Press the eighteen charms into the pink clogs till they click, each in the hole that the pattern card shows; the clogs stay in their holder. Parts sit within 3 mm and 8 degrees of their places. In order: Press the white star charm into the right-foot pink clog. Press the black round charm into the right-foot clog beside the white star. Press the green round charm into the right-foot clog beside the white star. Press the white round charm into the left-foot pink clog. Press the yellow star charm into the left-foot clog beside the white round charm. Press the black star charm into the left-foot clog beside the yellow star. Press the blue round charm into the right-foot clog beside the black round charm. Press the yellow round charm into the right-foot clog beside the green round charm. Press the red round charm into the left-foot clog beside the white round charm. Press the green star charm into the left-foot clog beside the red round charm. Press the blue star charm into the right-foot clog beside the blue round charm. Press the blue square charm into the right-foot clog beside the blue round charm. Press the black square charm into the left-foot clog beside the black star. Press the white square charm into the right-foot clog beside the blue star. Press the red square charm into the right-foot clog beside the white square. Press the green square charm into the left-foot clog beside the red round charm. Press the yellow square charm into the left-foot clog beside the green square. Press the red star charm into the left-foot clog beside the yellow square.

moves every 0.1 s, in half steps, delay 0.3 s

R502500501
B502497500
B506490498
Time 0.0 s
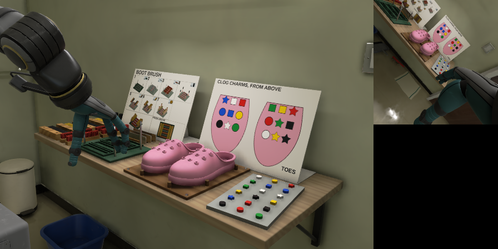C514 R462551394500600500564500577081t513490603i518589604m503590605e380493410

B513480496
B520469495
B525460493
B530452492
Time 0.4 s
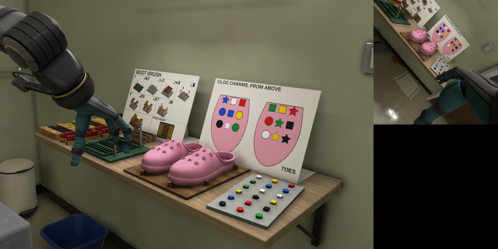C514 R464550394500600500564500577081t513490603i518589604m503590605e382493410

B533446491
B536442490
B537441490
B537441490
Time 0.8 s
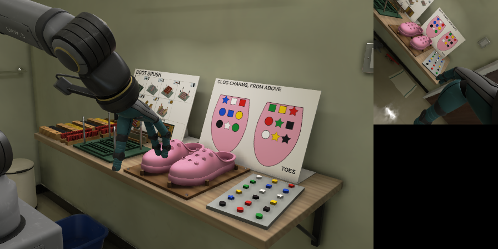C514 R484550389500600500565500576081t513490603i518589604m503590605e400493407

B535443490
B533448491
B529454492
B524462494
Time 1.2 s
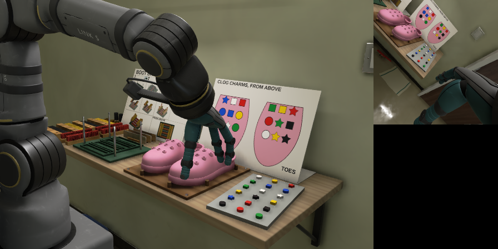C514 R512551382500600500567500574081t513490603i518589604m503590605e427493402

B518472495
B511483497
B505492499
hold
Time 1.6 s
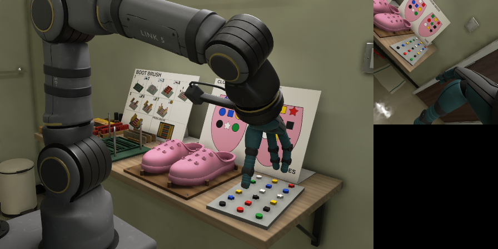C514 R533551376500600500569500572081t513490603i518589604m503590605e450493398

hold
hold
hold
hold
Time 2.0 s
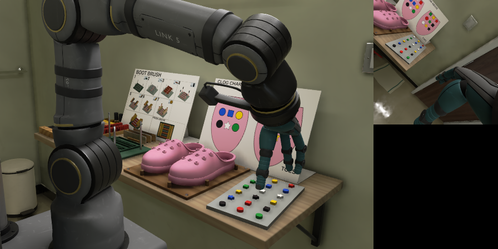C514 R536551375500600500569500572081t513490603i518589604m503590605e455493397

hold
Ri501500500
Rm501500500
Ri502500500m502500500
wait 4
R502500505i500499500
R507500520t500506501i500491501m500494500
R516502543500498500500t500511501i500486501m500488500
R527514575500494500500t500512501i500486501m500488500
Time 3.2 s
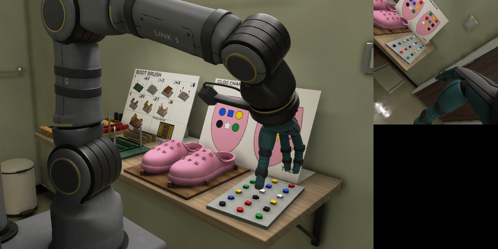C514 R536551375500600500569500572081t513490603i520589604m505590605e455493397

R536528602500492500500t500512500i500488500m500488500
R542542619500492500500t500512500i500489500m500488500
R543548626500492500500t500512500i500489500m500488500
R543552628500492500500t500513500i500488500m500488500
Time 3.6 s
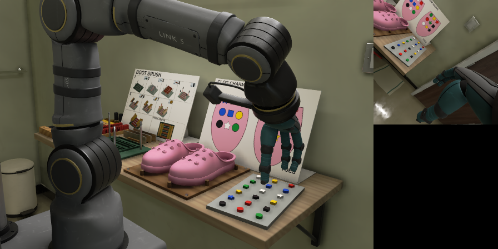C514 R538552383500600500568500573063t513500605i520575606m505578605e455493397

R543554628500492500500t500511500i500495500m500489500
R543556626500492500500t500508500i500495500m500495500
R543556626501492498500t500503500m500495500
R543556626501492498500t500501499i500497499m500498499
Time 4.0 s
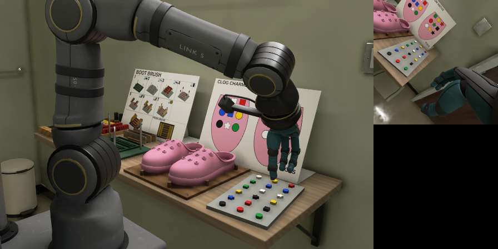C514 R545559403500600500564501576036t513514605i520561606m505564605e457493398

R543558626501492498500t501511497i500493498m500493498
R542560624501492498500t500503500i500498500m500499500
R542562624503492499500t501509498i500496499m500496499
R542562624503492499500t499496501i500503501m500502501
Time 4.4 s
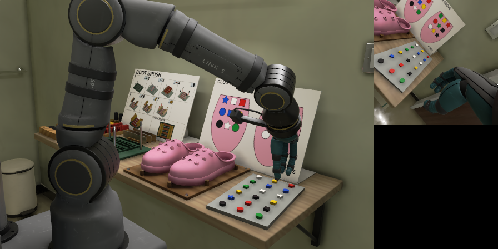C514 R552569423499600499561501579026t513520604i520558605m505558605e465493398

R542564624501492498500
R543566622501492498500
R542566619501494498500t500497501i500502500
R536562606500494500500
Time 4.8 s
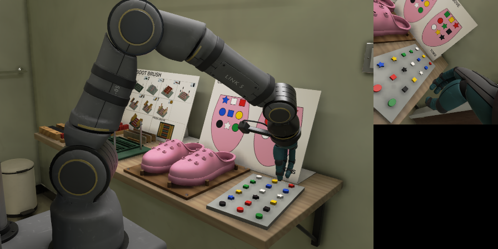C514 R559579443499600500557501582018t513525603i520555605m505556605e478497401

R532556590501494498500
R524546565
R517538545
R510524525
